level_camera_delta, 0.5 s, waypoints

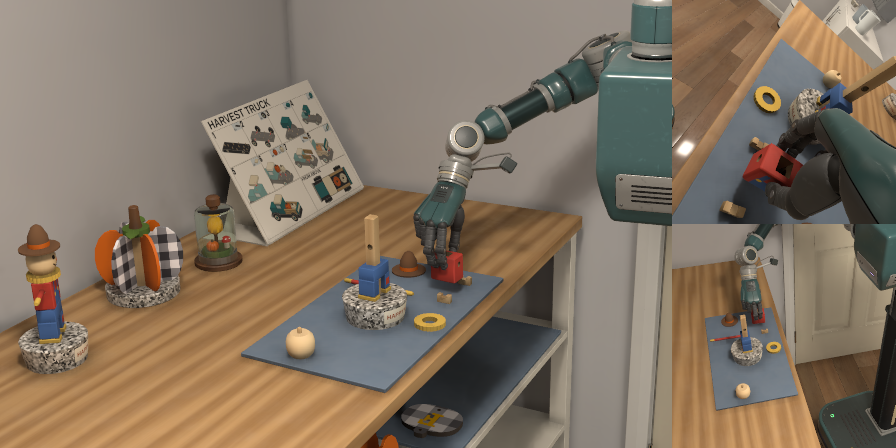R 170 740 1777, 1 100 0, -57 0 -82, 29, tips 15 25 124, 24 69 125, 7 69 125, -10 40 61, -21 40 55. Base. Camera 816, -2 35 94, 100 5 0

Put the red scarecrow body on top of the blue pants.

R482437487500541500485t501519494i499490497m500489496r500501496l500501497
